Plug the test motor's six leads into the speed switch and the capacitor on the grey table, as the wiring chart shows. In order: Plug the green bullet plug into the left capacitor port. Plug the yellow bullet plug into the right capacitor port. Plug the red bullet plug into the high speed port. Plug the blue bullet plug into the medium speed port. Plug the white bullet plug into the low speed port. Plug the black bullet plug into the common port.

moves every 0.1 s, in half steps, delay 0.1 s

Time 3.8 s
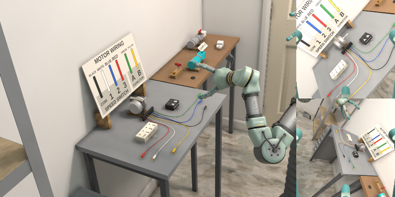C532 R665684685420515442441489580142t500418647i571541647m429541647e745735704 L542697604443536574582512556142t500582647i571459647m429459647e588729516

R502498498 L502496498
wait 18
B502502502
B506508506
B513516513
R494498499 L494502499 B519525519
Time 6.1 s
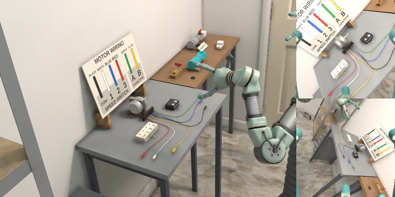C532 R663684685420515441440489579142t500418647i571541647m429541647e742735704 L541696602442536573581513557142t500582647i571459647m429459647e587729516

B525533525
B530540530
B535545535
B538550539
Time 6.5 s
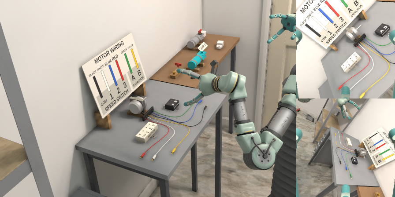C532 R636684683425515435434489574142t500418647i571541647m429541647e718735708 L521697591437536569576512563142t500582647i571459647m429459647e576729509

B540554542
B542556543
B543557544
B542557544
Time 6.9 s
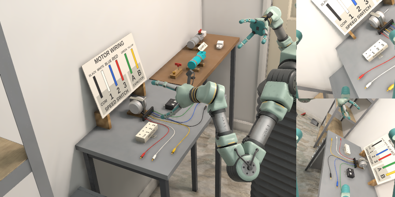C532 R598684675433515427425489566142t500418647i571541647m429541647e677735709 L494697570429536561568513572142t500582647i571459647m429459647e559729495

B541555542
B539552540
B535547537
B531541532
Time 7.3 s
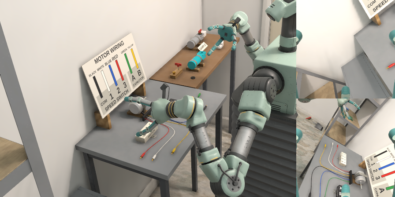C532 R560684662443515419418489556142t500418647i571541647m429541647e634735706 L470697545422536552559512580142t500582647i571459647m429459647e544729479

B527534527
B522528521
B515520515
B508511509
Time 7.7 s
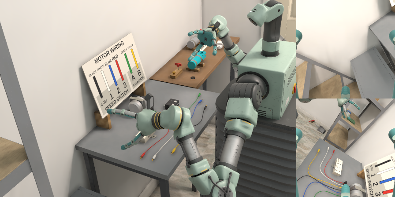C532 R538684652449515415414489550142t500418647i571541647m429541647e607735701 L456697529419536546553512584142t500582647i571459647m429459647e534729467

hold
hold
hold
hold
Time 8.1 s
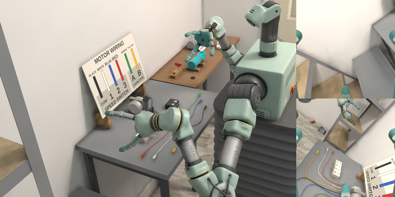C532 R536683651450515415414489549142t500418647i571541647m429541647e602735700 L456697527418536545552513584142t500582647i571459647m429459647e533729465

hold
hold
hold
hold
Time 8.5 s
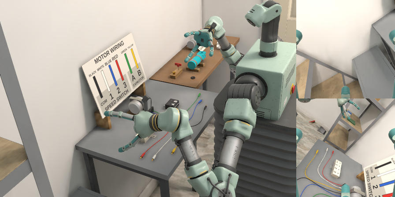C532 R535684650450515415414489549142t500418647i571541647m429541647e601735700 L455697527418536545552512584142t500582647i571459647m429459647e533729465

hold
hold
hold
hold
R506496511484488485500t500503500i497499500m503499500 L494512515500498498500t500497500i497502500m503502500
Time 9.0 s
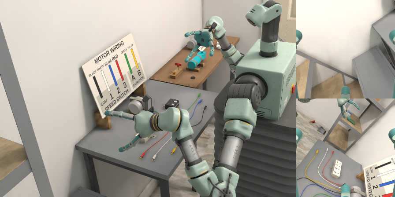C532 R536684650450515415414489549142t500418647i571541647m429541647e601735700 L456697527418536545552512584142t500582647i571459647m429459647e533729465

R513492522468476471500t500512500i490494500m510494500 L483526532498496498500t500488500i490506500m510506500
R517490535451464452500i490494500m510494500 L472542550499494496500t500488500i490506500m510506500
R518490541445458439500t500510499i491495499m509495499 L464552561497492495500t500490500i491505500m509505500
R518490541442454428500t500506499i491495499m509495499e474504488 L457556568497490495500t500494500i490505500m510505500e452508533
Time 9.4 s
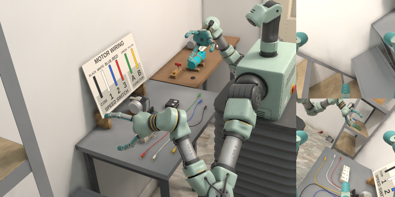C532 R537683653461508408409508540127t500428647i562536647m438536647e600735699 L453701531418537544551512585127t500572647i562464647m438464647e531729466

R517490537445454423500t500505500i490494500m510494500 L454558572496490497500t500495500i490506500m510505500
R516492529450456417500t500505500i490494500m510494500 L450554573498490500500t500495500i491506500m509506500
R514494524457460414500t500507500i489494500m511494500 L450550573495492503500t500494500i491506500m509506500
R513496518464464407500t500508500i490494500m510494500 L446542575495492509500t500493500i490506500m510506500
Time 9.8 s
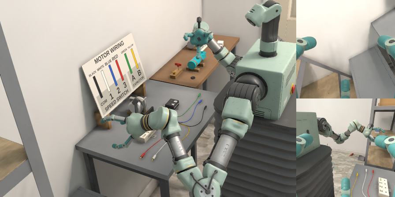C532 R540681659485489402417555506104t500436646i550529647m450529647e596736697 L445711542416540538546513588105t500564647i551471647m449470647e523731473

R510498512470470404500t500509500i490494498m510494498 L443534578492494515500t500492500i490505500m510506500
R507502505477476399500t500509500i490494494m510494494 L443520582490498523500t500491500i490505496m510506496
R504506499483482398500t500509500i490494490m510494490 L444502585487504532500t500491500i490506491m510506491
R503510494488488397500t500508500i489493488m511493488 L455478582485514546500t500492500i489506487m511506487
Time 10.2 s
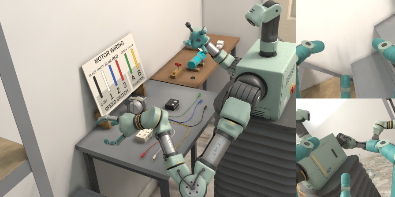C532 R542680662493475403458589480077t500447646i537521644m463521644e598737697 L435718555412535533541519589080t500554647i539477646m461478646e515739487

R502514490490494395500t500512494i490494492m510494492 L468456578481522556500t500489496i490506490m510505490
R500516488492500394500t500512491i490495496m510495496e558494519 L490440565478532563500t500488491i490506494m510505494
R498518484494504394500t500512489i491495499m509495499 L510434554476538565500t500488488i491505498m509505498
R497522483496508394500t500511492i495497500m505497500 L528436541474544563500t500488490i495503499m505503499
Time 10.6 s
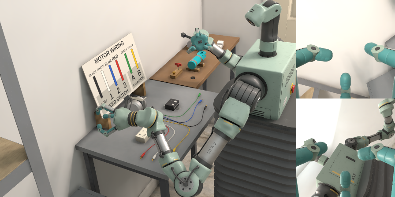C532 R541683661483475405517595473047t500461641i524514633m476514633e607737699 L428712569409513540542540582050t500540643i525485633m475485633e512743495

R495526483496512394500t500509495i496497500m504497500 L539442534472548561500t500491494i495503500m504503500
R494528485496516394500t500507498i497498500m503498500 L548452530471552556500t500493498i496502500m504503500
R494532485496518394500t500505499 L555462527469554554500t500495499
R494536487498522394500t500505500 L557472523466554551500t500495500i498501500
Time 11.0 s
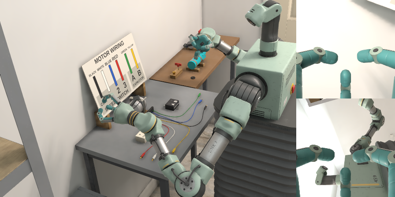C532 R540688658466489407566568468029t500474633i518510633m482510633e618732704 L433702576422491562542566562031t500527633i518489633m481489633e513734484

R494538489498526394500t500503499i499500499m501500499 L555482521464554551500t500495500
R493542491500530397500t500504498i495498497m505498497 L554494516460554548500t500497499i498501499m502501499
R495544493500532397500t500503500i499500500m501500500 L552504514458554546500t500494497i493504496m507504496
R494548497501536399500t500502500i497498499m503498499e506430529 L549514508455552542500t500499499i498501499m502501499e472374473
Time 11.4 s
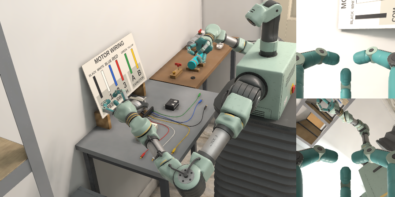C532 R538695656454513412588518456022t500479632i516509632m484509632e627721711 L443699581448487585533588534024t500521632i516490632m484491632e511716472

R496552501505538400500t500505498i494496496m506496496 L544522503451550541500t500496498i495503497m505503497e474394488
R497556504509542402500t500501501i502501501m498501501 L537532496448548538500t500500502i504498502m496498502
R497560508513544403500 L530542492444546538500
R498564512519548406500 L522550487440542535500
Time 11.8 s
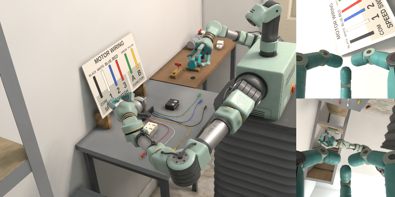C532 R537705656453542423574471439013t500483631i512507630m488507630e627709716 L451702582477502597515599501015t500518631i512493630m488493630e507697468

R498570516524550409500 L514556486436540535500
R501574520532552412500 L507558481434536534500
R502580527537552415500 L499558478432532534500
R503586533547554420500 L492556472430528536500
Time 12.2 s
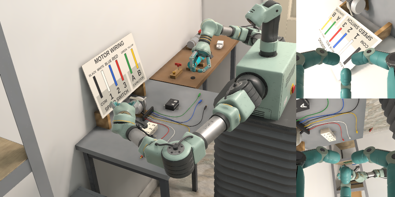C532 R536718659465573442531451419021t500482633i516509632m484509632e617701718 L454712580496533594491594467022t500519633i516491632m484491632e503692471

R504590539556552426500 L486554470430526536500
R507594546567548435500 L481550465428522535500
R511594548571542444500 L479546462428518535500
R512590550573534457500 L482536461426512535500
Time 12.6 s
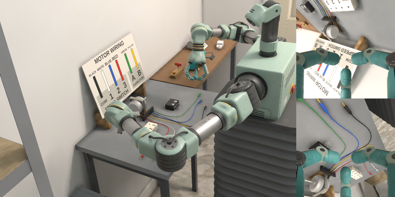C532 R537734666491596474486473405021t500482633i516509632m484509632e601693716 L452723575500567575466570437022t500519633i516491632m483491632e498689476

R515584549572528467500 L487526464425508537500
R515580549570520476500 L499514467427504537500
R515578549568514482500 L510502475429502540500
R515570545563508487500e425480464 L526492486436498537500e464458551
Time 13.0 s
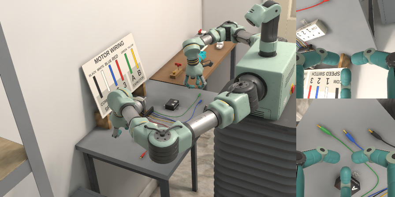C532 R540749675512598514467518407021t500482633i516509632m484509632e587689712 L449730567487590542451531418022t500519633i516491632m483491632e492686483

R514560539554506492500e431476463 L537484498446498534500e467458556
R510536528535502495500e450476472 L532486503464498523500e475464541
Le486480524
hold
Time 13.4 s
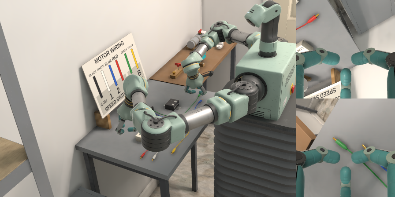C532 R542760683520588544466548419021t500482633i516509632m484509632e576686706 L453729565469594511449494414022t500519633i516491632m483491632e488679490

R504500501502500500500 L504496501
hold
hold
hold
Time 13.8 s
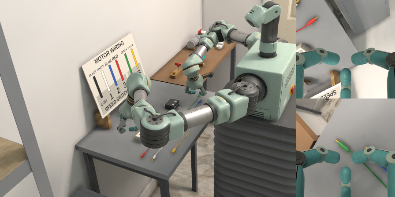C532 R542760684520586546466550421021t500482633i516509632m484509632e575685706 L453728565467594509450490414022t500519633i516491632m483491632e487678491

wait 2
R504496499 L506496501
L506494501
hold
R504498501
hold
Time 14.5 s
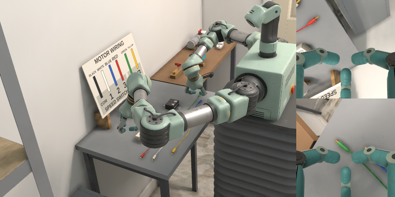C532 R542760684520586546466550421021t500482633i516509632m484509632e575685706 L454728565467594509450491414022t500519633i516491632m483491632e487678491

hold
R506508511e504496503
R509518524500502500500e511496508
R513526534e519504511
R514532539498504500500e522512514 L504498501e495506507
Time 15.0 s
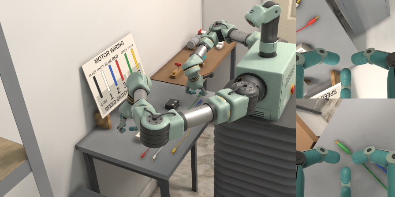C532 R543761685520586546466550421021t500482633i516509632m484509632e575685706 L454728565467594509450491414022t500519633i516491632m483491632e487678491

R515536537
R512538530
R509534520
R505526509t500505500i497498500m503498500
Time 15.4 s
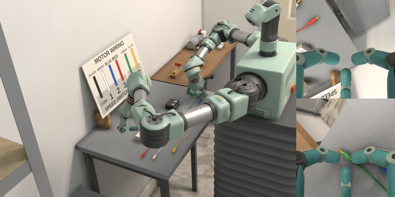C532 R545767691521587545465550421021t500482633i516509632m484509632e579687708 L454728565467594509450490414022t500519633i516491632m483491632e487678491

R503516505i496498500m504498500
R504510503t500505500i496498501m504498501
R506510503t500505500i496499501m504499501
R506510503t500504500i496499501m504499501
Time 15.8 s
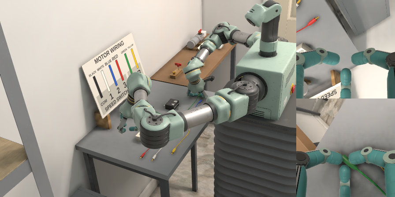C532 R545770692520587545464550421012t500486633i513506632m487506632e580689709 L454728565467594509450491414022t500519633i516491632m483491632e487678491

R506512503t500500499i496500501m504500501
Ri500502500m502501500
Rt500502498i497501498m503501498
Rt500505498i495501498m504501498
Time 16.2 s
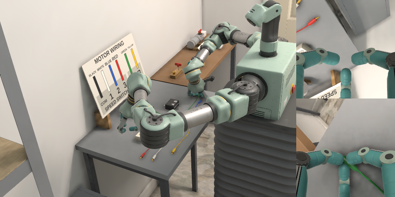C532 R544770692520587545464549421008t500487633i511503632m489503632e580689709 L454728565467594509450491414022t500519633i516491632m483491632e487678491

hold
Rt500504498
R506506503i495500498m504500498
R506500503
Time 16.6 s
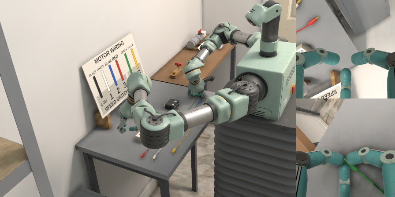C532 R545770692520587545464549421008t500488632i511504632m489504632e580689709 L454728565467594509450491414022t500519633i516491632m483491632e487678491

R506492503
R506482503
R506470501t500503499
R504456499i495498497
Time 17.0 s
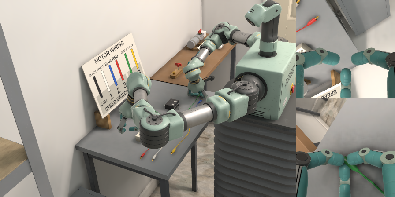C532 R545770692521587545465549421007t500489632i511505632m489505632e580689709 L454728565467594509450490414022t500519633i516491632m483491632e487678491

R502446498t500502499
R502442498m505498497
R502454500
hold
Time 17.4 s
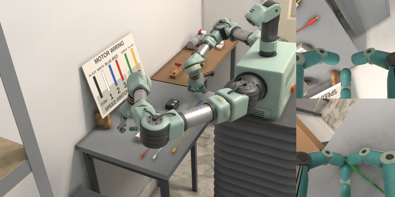C532 R545762692521587545465550421007t500489632i511505632m489505632e581683709 L454728565467594509450491414022t500519633i516491632m483491632e487678491

hold
hold
hold
R484488487492500513500
R465478476484500526500
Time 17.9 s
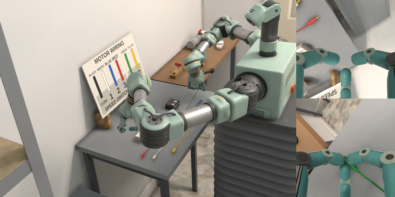C532 R545759692521587545465550421007t500489632i511505632m489505632e581681710 L454728565467594509450490414022t500519633i516491632m483491632e487678491

R447466463474498540500
R436460458468498550500
R428456454463496553500
R424456454460498552500
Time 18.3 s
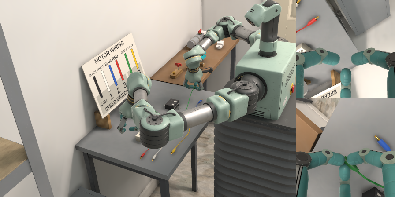C532 R537755687504594534458533416007t500489632i511505632m489505632e586683712 L454728565467594509450491414022t500519633i516491632m483491632e487678491

R424464454453498545500
R424472456446498536500
R427482460439498525500
R431490465437498515500
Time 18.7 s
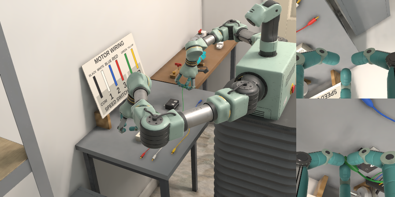C532 R523749678478597510454498411007t500489632i511505632m489505632e593689714 L454728565467594509450491414022t500519633i516491632m483491632e487678491

R432496467434498510500
R432500467434496506500
R433510465434496506500
R437522464441496505500
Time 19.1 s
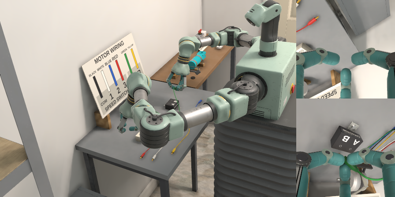C532 R511748672471592474456463418007t500489632i511505632m489505632e593699713 L454728565467594509450490414022t500519633i516491632m483491632e487678491

R456538469457498503500
R475542478
R492532487
hold
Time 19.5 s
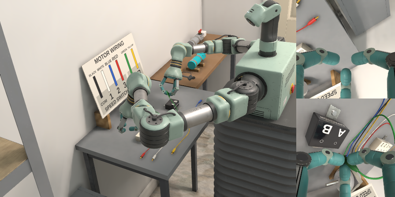C532 R502753666471581449458442430007t500489632i511505632m489505632e589709709 L454728565467594509450490414022t500519633i516491632m483491632e487678491

R502504498
hold
hold
R502512498
